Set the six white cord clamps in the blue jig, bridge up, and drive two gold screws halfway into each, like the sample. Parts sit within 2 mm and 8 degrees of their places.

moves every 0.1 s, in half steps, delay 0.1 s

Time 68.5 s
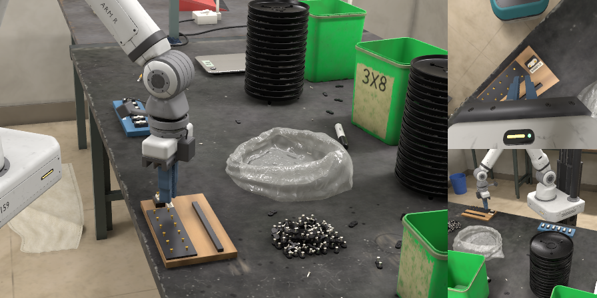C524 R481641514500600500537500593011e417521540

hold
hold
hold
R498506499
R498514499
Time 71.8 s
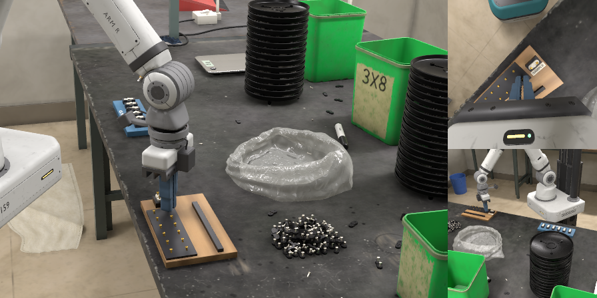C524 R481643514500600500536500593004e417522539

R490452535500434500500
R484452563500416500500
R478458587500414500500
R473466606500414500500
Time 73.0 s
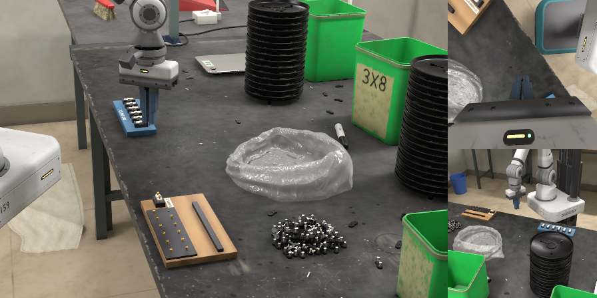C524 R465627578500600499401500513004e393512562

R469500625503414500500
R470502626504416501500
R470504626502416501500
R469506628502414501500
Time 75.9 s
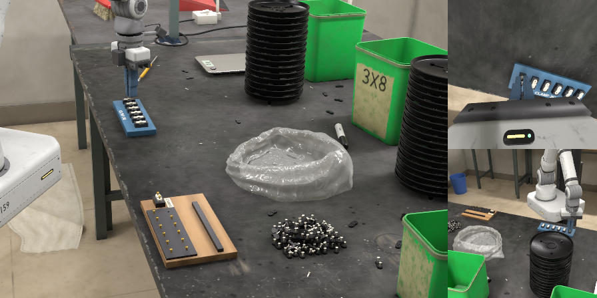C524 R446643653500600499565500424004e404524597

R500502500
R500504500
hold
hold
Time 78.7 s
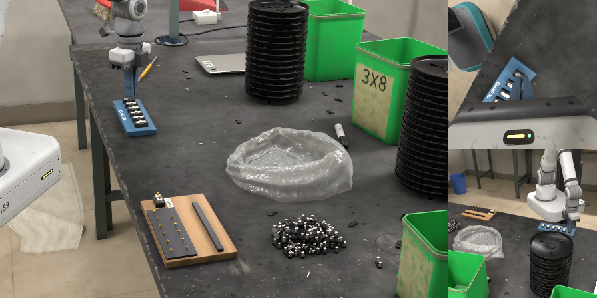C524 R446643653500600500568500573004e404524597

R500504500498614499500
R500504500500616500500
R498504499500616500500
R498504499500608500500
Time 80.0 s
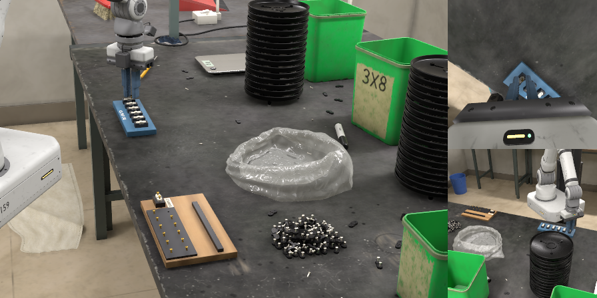C524 R446643653500600500591500459009e404524597

R500500500500492500500
R500498500500452500500
R500496500500406500500
R500496500500384500500
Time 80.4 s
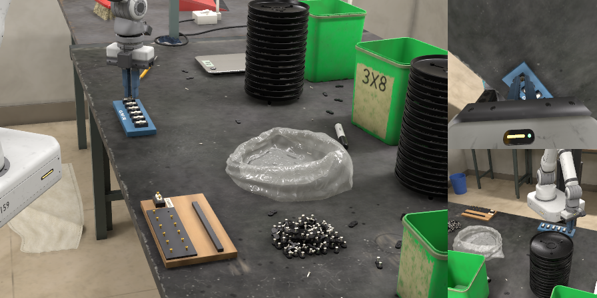C524 R446643653500600500600500492009e404524597

R500500500500380500500
R500500500500380503500
R500500500500380503500
R502500501500378500500
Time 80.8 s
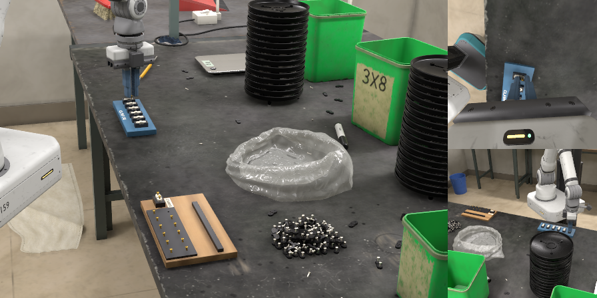C524 R446643653500600500570500572009e404524597

R500500500500378500500
R500500500500380500500
R500500500500380500500
R500500500500380500500
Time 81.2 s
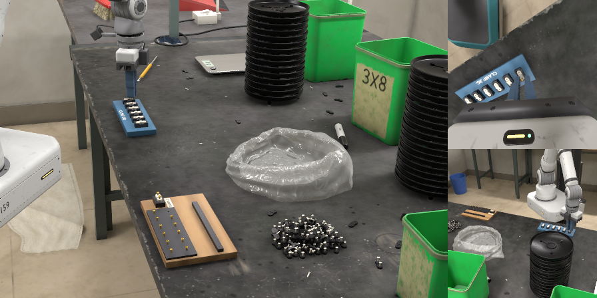C524 R446643653501600500488500599009e404524597

R500500500499380502500
R500500500499378502500
R500500500500378500500
R500498500502380501500
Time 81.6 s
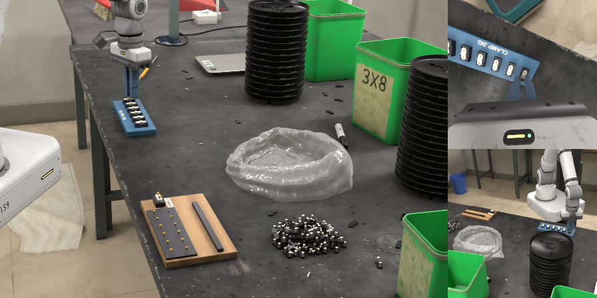C524 R446643653500600500416500554009e404524597

R500498500500380500500
R500500500500380500500
R498500499500378500500
R501500498499378502500
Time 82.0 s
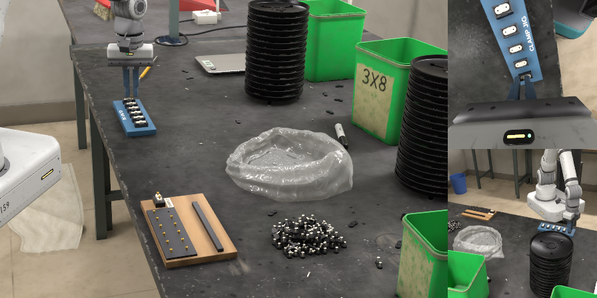C524 R446643653500600500405500469009e404523597

R500500500499388502500
R500500500500430500500
R500500500500472500500
hold
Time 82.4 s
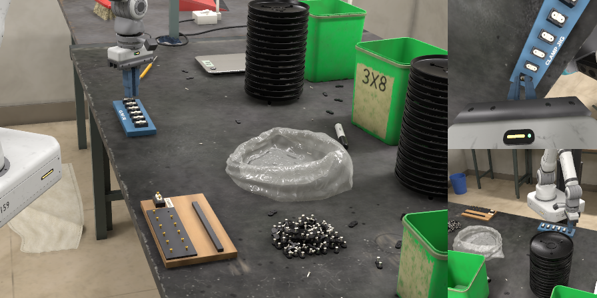C524 R446643653500600500434500425009e404524597

hold
R500500500500452500500
R500500500502404501500
R500500500502382501500
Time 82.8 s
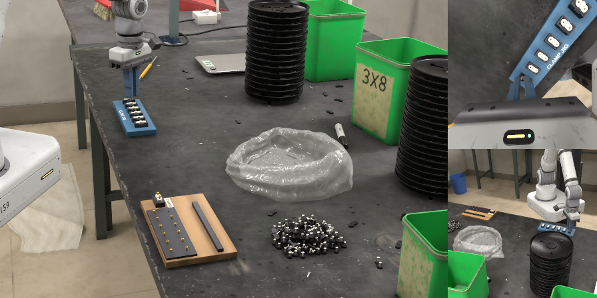C524 R446643653500600500463500407009e404524597

R500500500500380500500
R500500500500378500500
R500500500502386501500
R500500500502418501500
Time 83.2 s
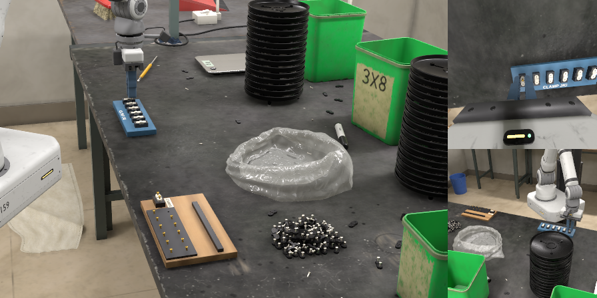C524 R446643653500600500547500412009e404524597

R500500500500454500500
R500500500500480500500
hold
hold
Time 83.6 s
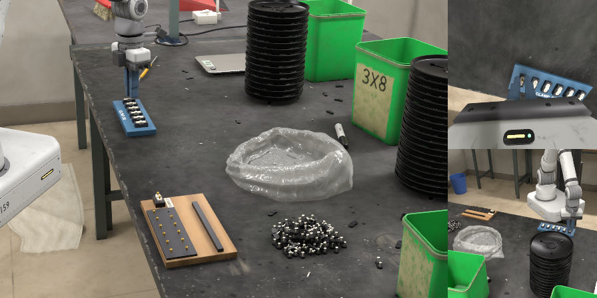C524 R446643653500600500565500424009e404524597

R500500500500500500500
R500500500500500500491
hold
hold
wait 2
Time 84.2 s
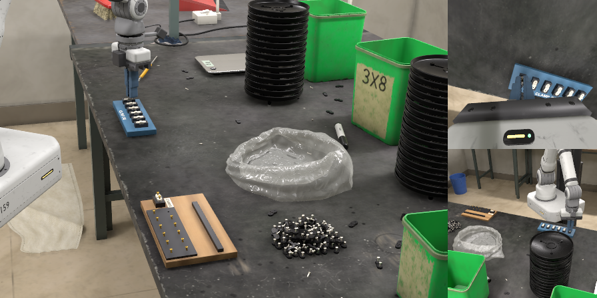C524 R446643653500600500565500424004e404524597

R498502499
R498504499500508500500
R500504500500546500500
R500504500500588500500
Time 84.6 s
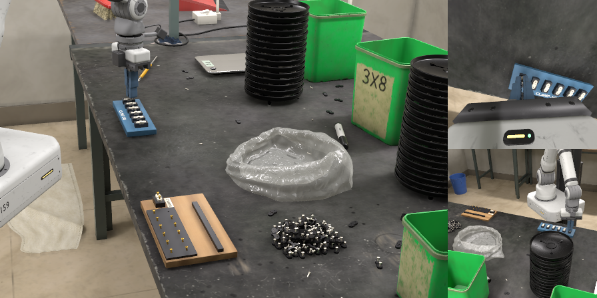C524 R446643653500600500554500416004e404524597

R500504500498610499500
R500504500498614499500
R500504500500616500500
R499504502500616500500
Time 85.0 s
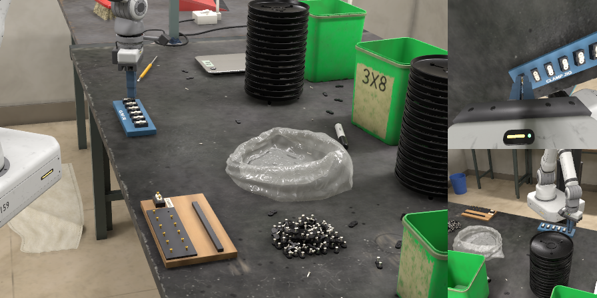C524 R446643653500600500477500403004e404524597

R499504502500616500500
R499504502501616498500
R500504500501616498500
R500504500500614500500
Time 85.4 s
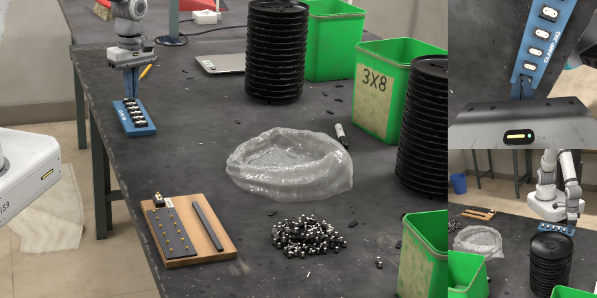C524 R446643653500600500412501452004e404524597

R502504501500614500500
R502504501500616500500
R502504501500616500500
R502504501500616500500
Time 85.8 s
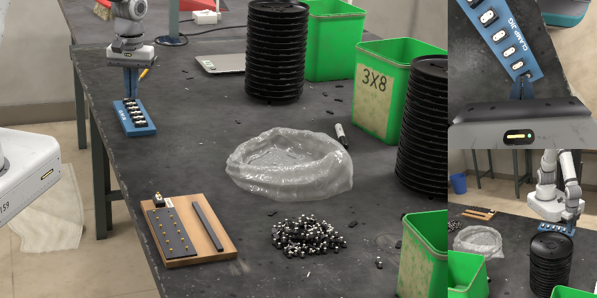C524 R446643653500600500405500533004e404524597

R502504501498616499500
R502504501498616499500
R502504501501616498500
R502504501501616498500
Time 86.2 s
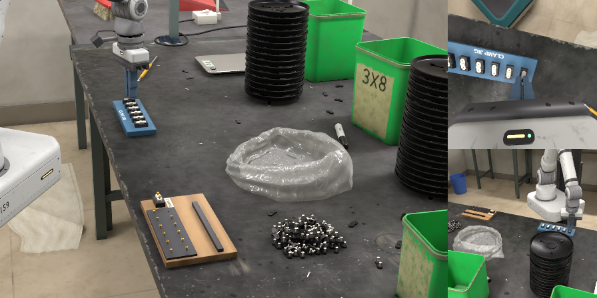C524 R446643653500600500461500592004e404524597

R500504500500616500500
R501504498498614499500
R501504498498614499500
R501504498500616500500
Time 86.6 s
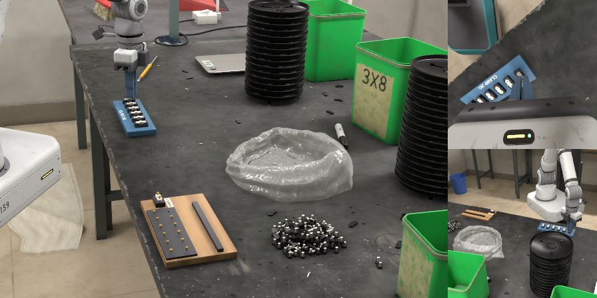C524 R446643653500600500541500591004e404524597

R501504498500616500500
R501504498498616499500
R500504500498616499500
R500504500498616499500
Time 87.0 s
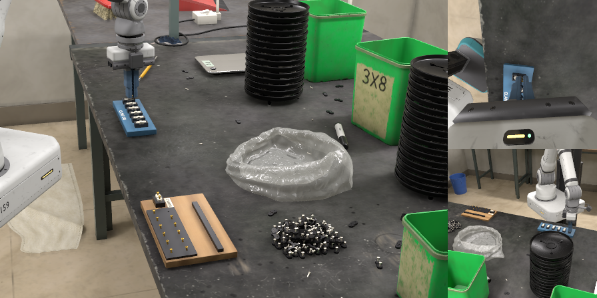C524 R446644653500600500595500530004e404524597

R500504500498616499500
R498504499498608499500
R498504499501568498500
R498504499500526500500
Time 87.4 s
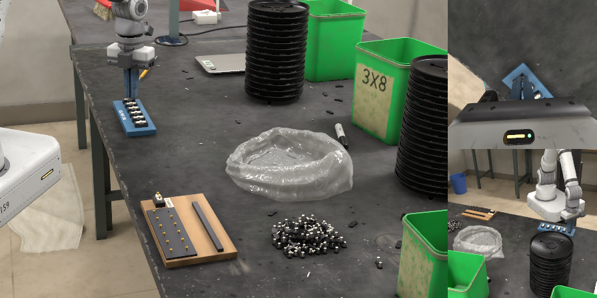C524 R446644653500600500592500462004e404524597

R498504499500506500500
hold
hold
R498502499
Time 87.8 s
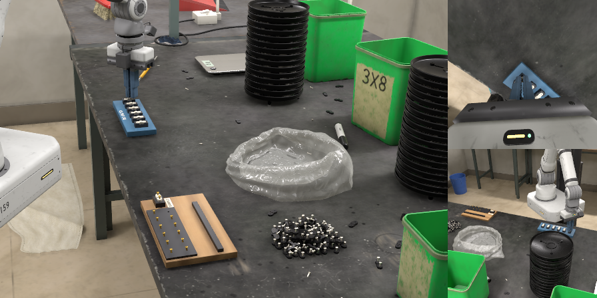C524 R446644653500600500591500459004e404524597

R498500499499500502510
R498500499499500502506
hold
hold
R500500500500492500500
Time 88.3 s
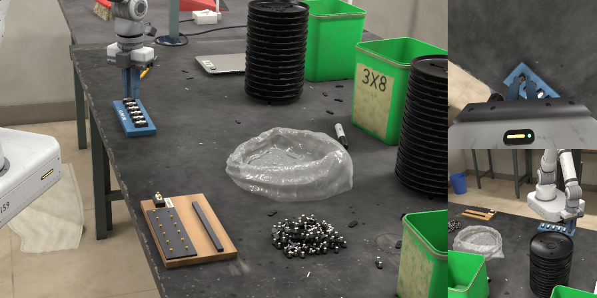C524 R446644653500600500591500459009e404524597

R502498501500452500500
R502496501500408500500
R500498500500384500500
R500500500502380501500
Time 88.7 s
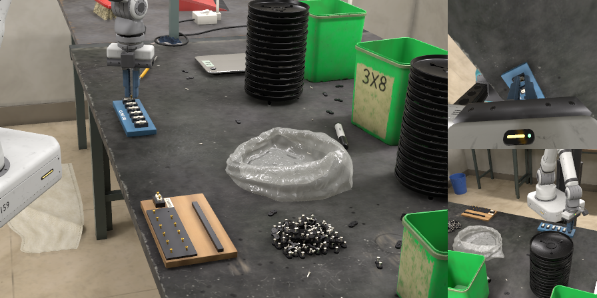C524 R446643653500600500599500514009e404524597

R500500500502378501500
R501500498500378500500
R498498499500380500500
R500500500500380500500
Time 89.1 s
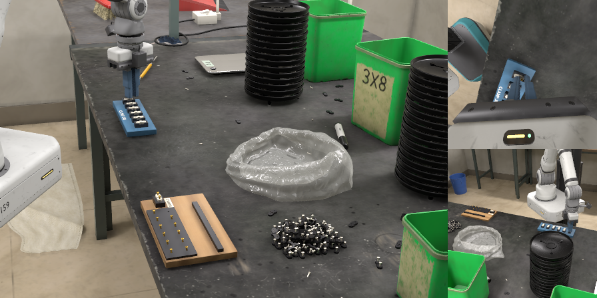C524 R446643653500600500552500585009e404524597

R500500500499380502500
R500500500499378502500
R500500500502378501500
R500500500502380501500
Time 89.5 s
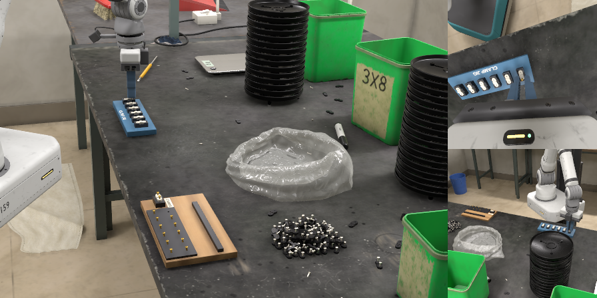C524 R446643653500600500467500594009e404524597

R500500500500380500500
R500500500500380500500
R500500500500380500500
R500498500500378500500
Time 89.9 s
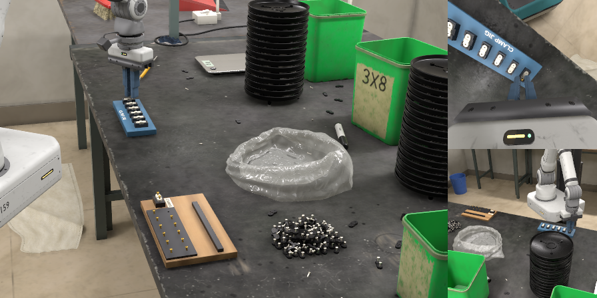C524 R446643653500600500406500535009e404524597

R500500500500378500500
R500500500500380500500
R500500500500380500500
R500500500500378500500
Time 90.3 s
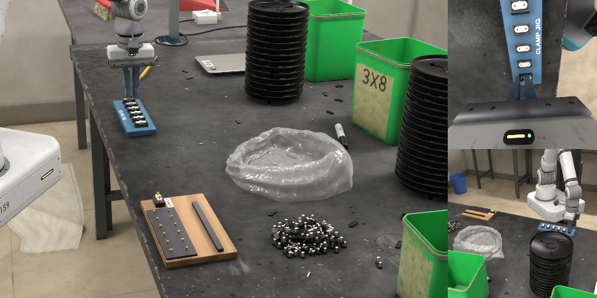C524 R446643653500600500414500449009e404524597

R500500500500378500500
R500500500500380500500
R500500500500380500500
R500500500500380500500
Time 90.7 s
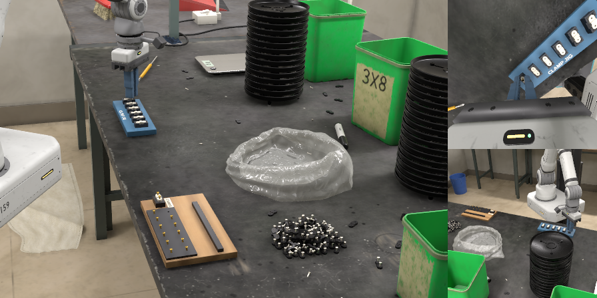C524 R446643653500600500484500401009e404524597

R500500500500380500500
R500500500499386502500
R500500500499416502500
R500500500500452500491
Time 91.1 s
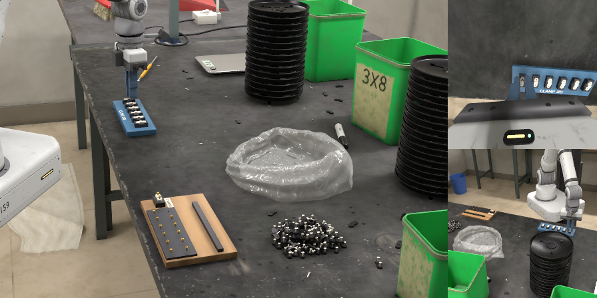C524 R446643653500600499558500419009e404524597

R498500499500480500500
hold
R500500500
hold
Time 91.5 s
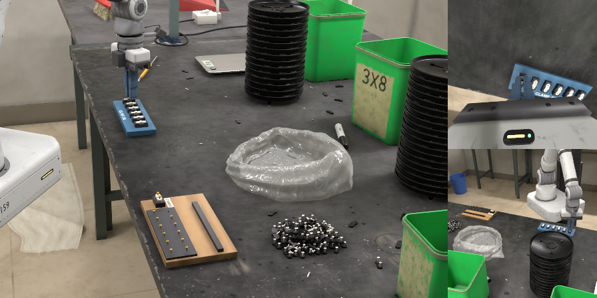C524 R446643653500600499565499424004e404524597

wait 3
R500502500
R500504500501508498500
R500504500501546498500
R500504500500588500500
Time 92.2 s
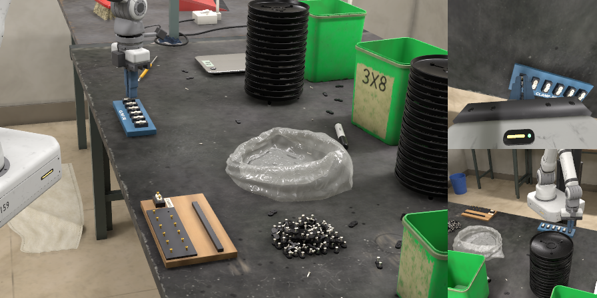C524 R446643653501600500554500416004e404524597

R500504500500610500500
R500504500500614500500
R500504500500616500500
R500504500500616500500
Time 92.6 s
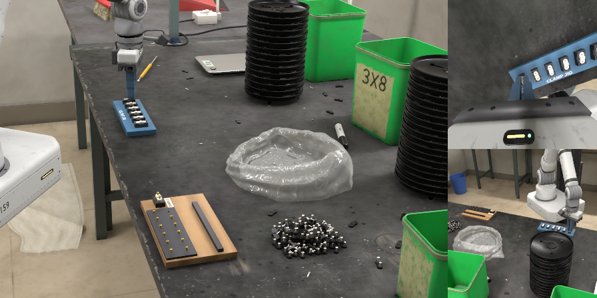C524 R446644653500600500477500403004e404524597

R500504500500616500500
R500504500500616500500
R500504500500616500500
R500504500498616499500
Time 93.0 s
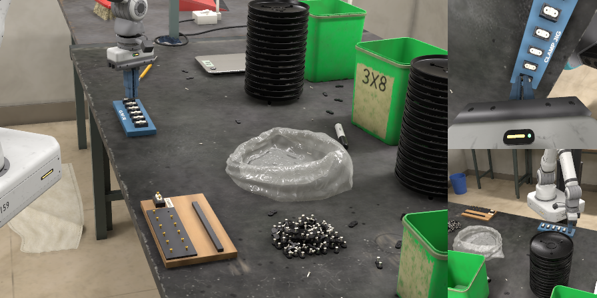C524 R446644653500600500412500452004e404524597

R500504500498616499500
R500504500500614500500
R500504500500614500500
R500504500500616500500
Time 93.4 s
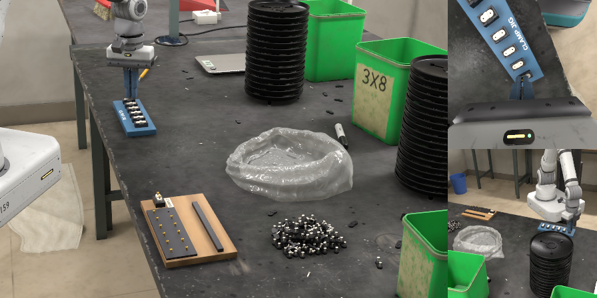C524 R446644653500600500405500532004e404524597

R500504500500616500500
R500504500500616500500
R500504500500616500500
R500504500500616500500
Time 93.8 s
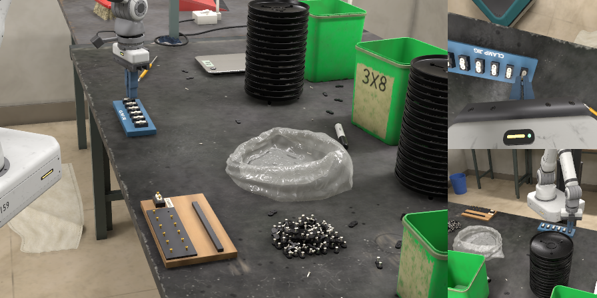C524 R446644653500600500461500592004e404524597

R500504500500616500500
R500504500500616500500
R500504500500616500500
R500504500501616498500
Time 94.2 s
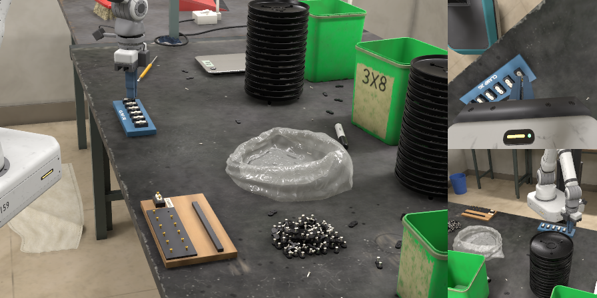C524 R446644653500600500542500591004e404524597

R499504502500616497500
R499504502498616499500
R499504502500616500500
R500504500502614501500
